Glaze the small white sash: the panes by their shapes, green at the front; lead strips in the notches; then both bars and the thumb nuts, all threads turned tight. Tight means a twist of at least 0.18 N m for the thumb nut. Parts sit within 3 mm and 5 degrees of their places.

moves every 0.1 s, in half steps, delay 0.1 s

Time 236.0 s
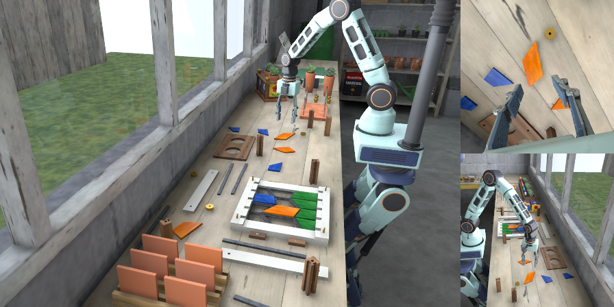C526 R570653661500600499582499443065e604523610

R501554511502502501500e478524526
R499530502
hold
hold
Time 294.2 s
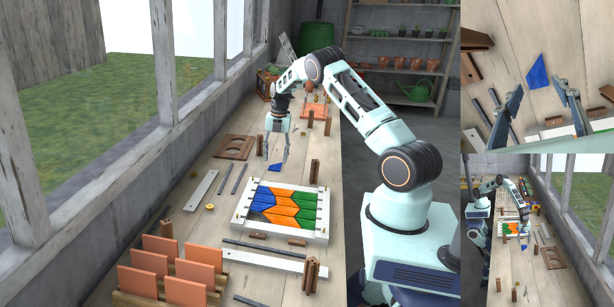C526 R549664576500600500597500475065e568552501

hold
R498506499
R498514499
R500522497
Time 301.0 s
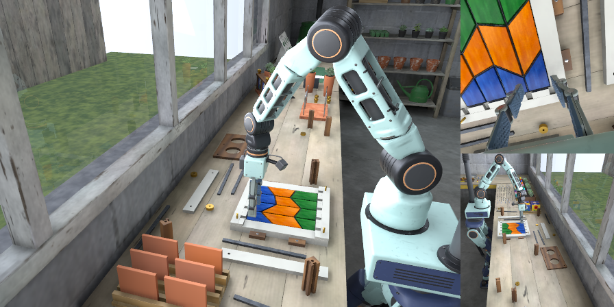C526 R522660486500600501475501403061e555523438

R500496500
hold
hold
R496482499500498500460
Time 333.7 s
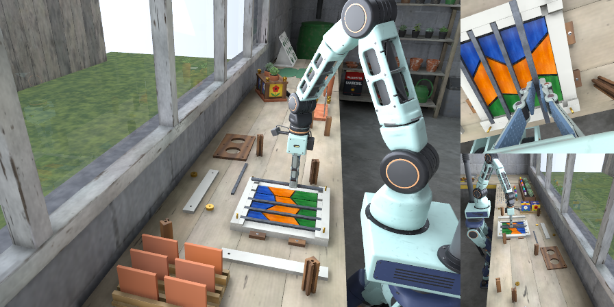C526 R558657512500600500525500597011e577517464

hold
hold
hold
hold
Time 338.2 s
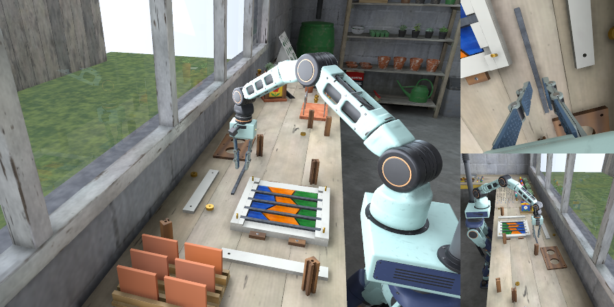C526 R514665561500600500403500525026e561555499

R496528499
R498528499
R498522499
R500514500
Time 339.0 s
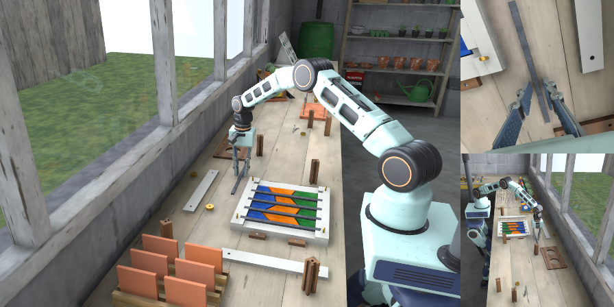C526 R513672561500600500403500525026e560559500

hold
R500500500500500500474
hold
hold
hold
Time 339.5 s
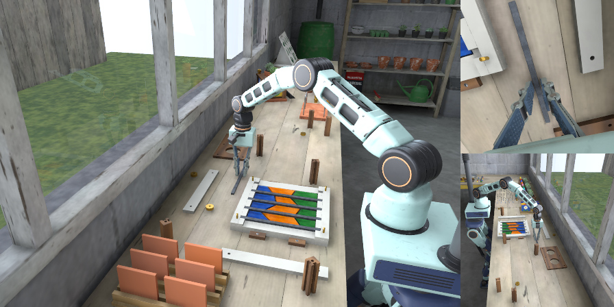C526 R513672561500600500403500525012e560559500

hold
hold
R500496500
R500488500
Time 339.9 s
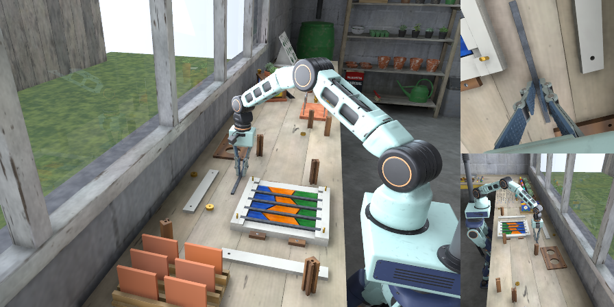C526 R513672561500600500403500525011e560559500

R507458495500504500500
R520418485500510500500
R543400470500528500500
R566410451497552500500
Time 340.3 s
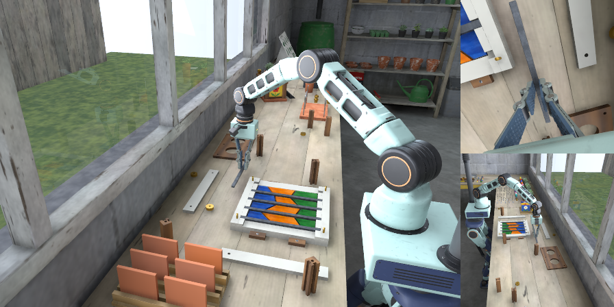C526 R518658558500600501406499535011e564546494

R582440438497574500500
R587470434498588499500
R587490434497596497500
R588498437496598499500e517452444
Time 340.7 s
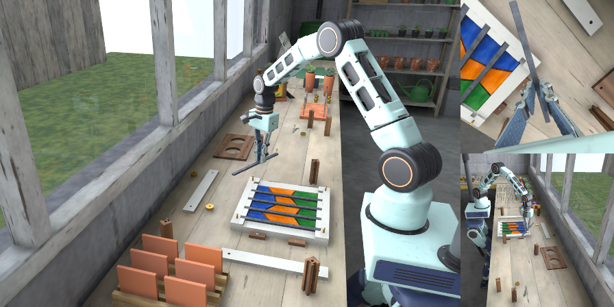C526 R536650544500600501445499583011e572529481

R589500436497596500500
R593500431498594499500
R587514434498582499500
R573534446497560500500
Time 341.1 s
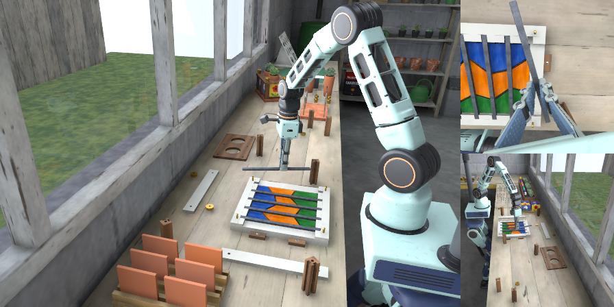C526 R555651530499600501510499599011e577520469

R548546467496534499500
R520542488
R503530497498502499500
hold
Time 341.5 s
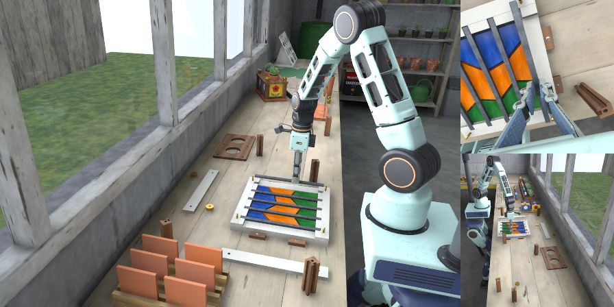C526 R561660526500600499526501597011e576521472

R500500500
R500498500502500501500
hold
R500498500
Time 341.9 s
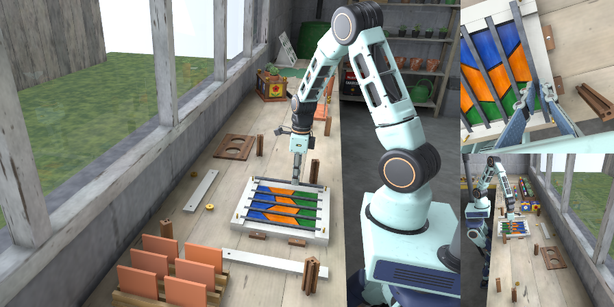C526 R561660526500600500526500597011e576521472

R500502500
R500510500
R500516500
R500516500
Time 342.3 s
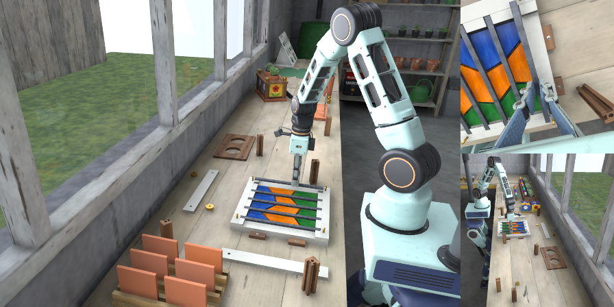C526 R561662526500600500526500597011e576522473

R500514500
R500512500
R500510500
R500510500
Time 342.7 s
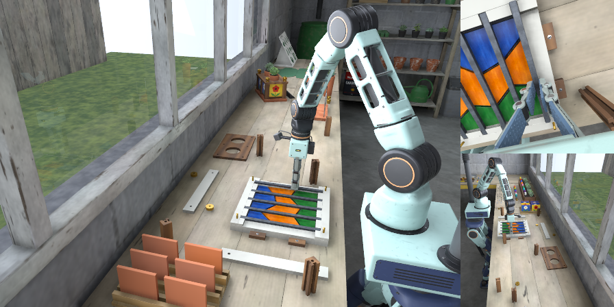C526 R561665526500600500526500597011e575524475

R500508500
hold
hold
R500502500500500500540
R500502500500500500540
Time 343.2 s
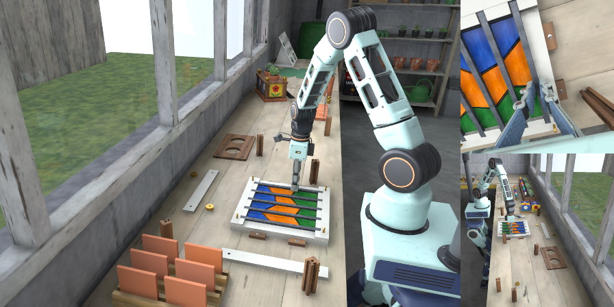C526 R561666526500600500526500597011e574524476

R500502500500500500540
R500500500500500500535
hold
hold
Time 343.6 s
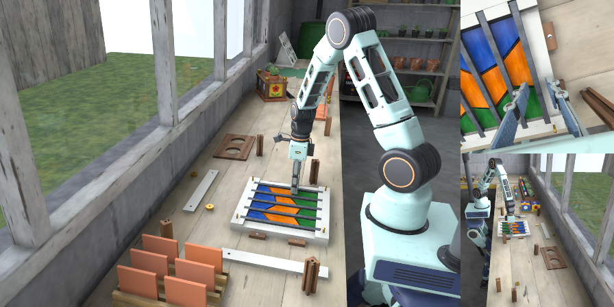C526 R561666526500600500526500597052e574525476

hold
hold
R500496500
R500490500
R494466501500498500500
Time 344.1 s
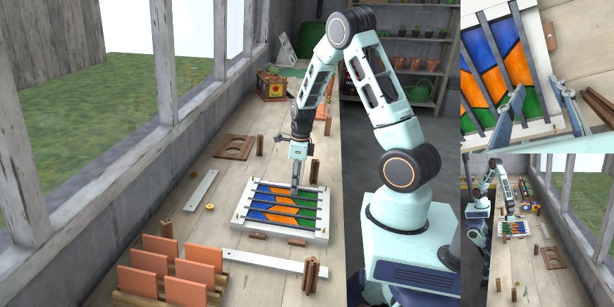C526 R561666526500600500526500597054e574524475

R482428503500494500500
R457412506500484500500
R424428510500468500500
R398456514498452499500
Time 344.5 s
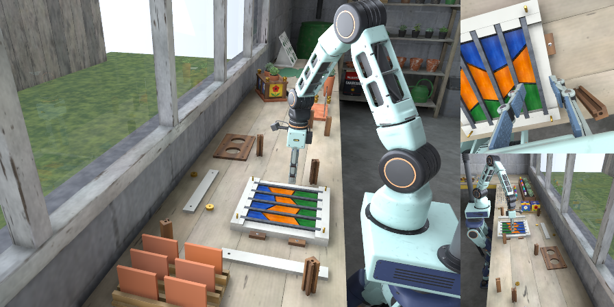C526 R555651527500600500517500599054e577519467

R382480517498440499500
R380496518500430500500
R380500518502424501500
R378500516502422501500e452544528
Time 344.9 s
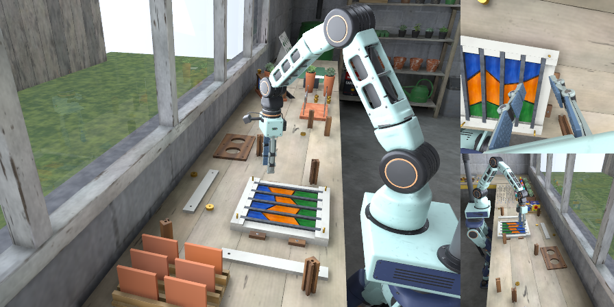C526 R530647531501600500470501595054e568526472

R377500518502420501500e450550529
R378500519500422503500e452556533
R381500519500426503500
R382508517500434503500
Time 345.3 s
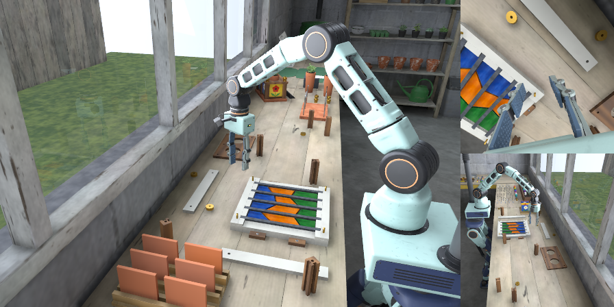C526 R503647534501600499422501562054e556539479

R382522517502442501500
R404544517502458501500
R434566511502476504500
R467568506502490504500
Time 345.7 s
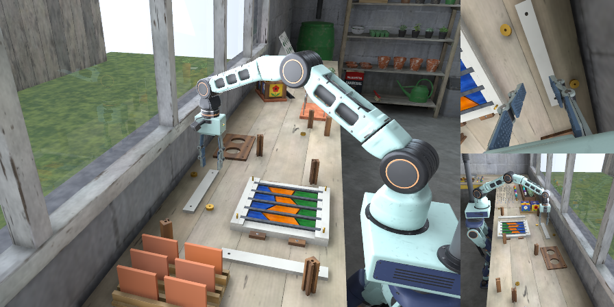C526 R481654538501600499404502528054e545559486

R487550503
R496530502
R500512503502500501500
hold
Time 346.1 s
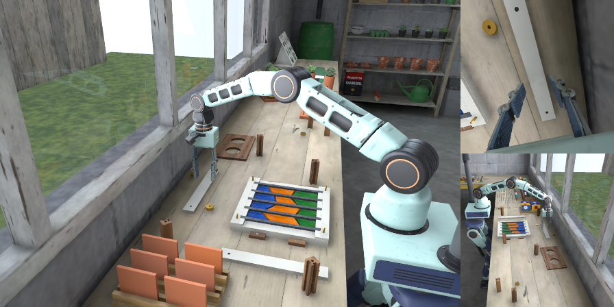C526 R478664538500600500403500526054e543563487

hold
hold
R498506499
R500512497
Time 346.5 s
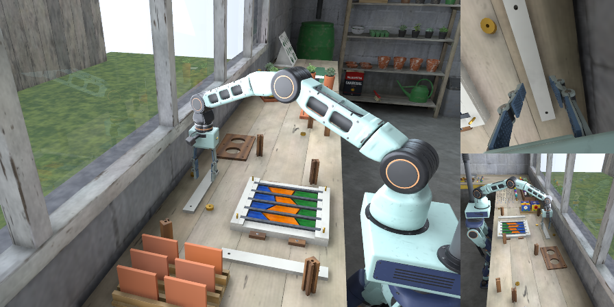C526 R478664538500600500403500526054e543563487

R498522496
R498528496
R498528499
R500522500
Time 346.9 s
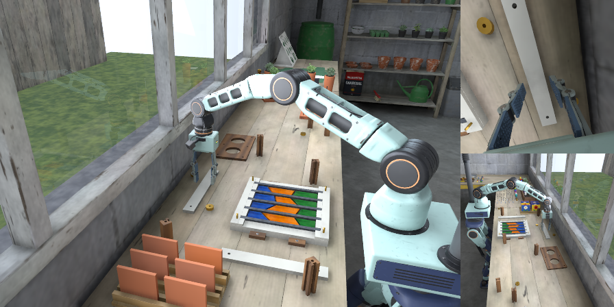C526 R478669537500600500403500526054e542566487

R500514500
R500508500
R500504500
hold
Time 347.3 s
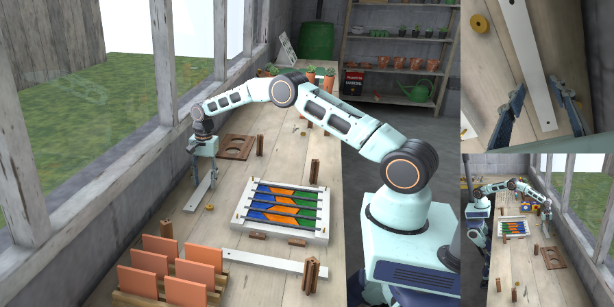C526 R478672537500600500403500526054e542567487

hold
R500500500500500500477
hold
hold
hold
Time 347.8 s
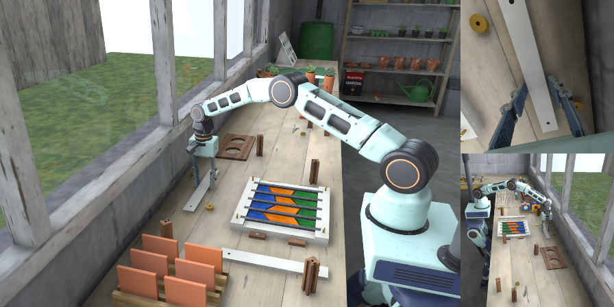C526 R478672537500600500403500526039e542567487

hold
hold
R500500500500500500491
R500492500
R503478500
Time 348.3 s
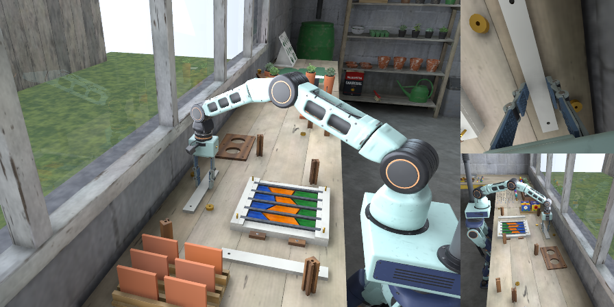C526 R478671537500600500403500526039e542566487

R514442496
R530410491
R559404481
R584420473
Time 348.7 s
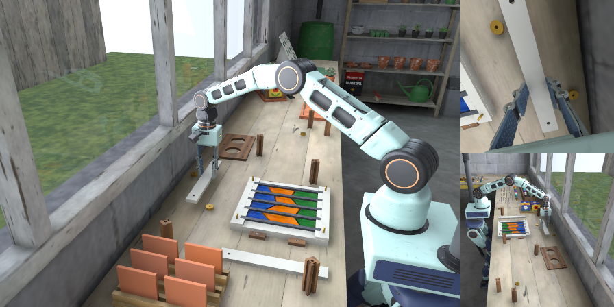C526 R484656535499600501403499526039e549551484

R601434469
R608444467
R613456466
R614466464
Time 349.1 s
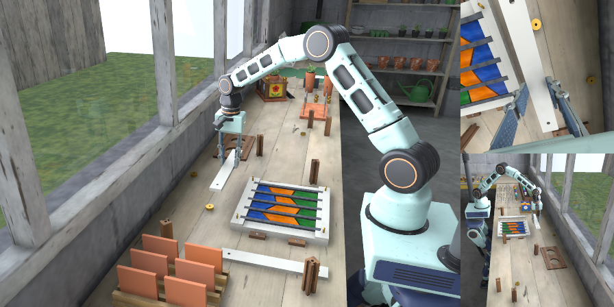C526 R507643528499600501403499526039e565530476

R617476464
R617480464
R620480464
R620480464
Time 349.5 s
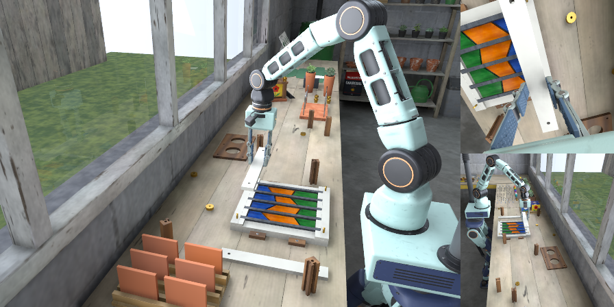C526 R533638521499600501403499526039e582517466

R617480464
R620480464
R620482464
R616484466
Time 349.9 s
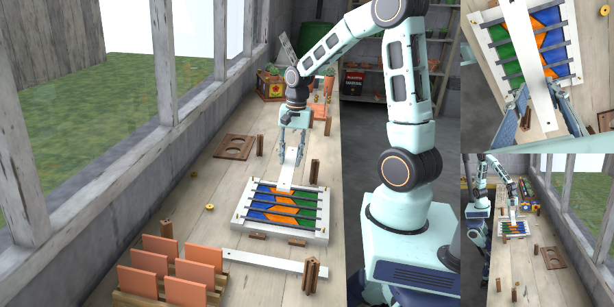C526 R559633513499600501403499526039e596509452

R606490468
R595496472
R568500480
R542500490
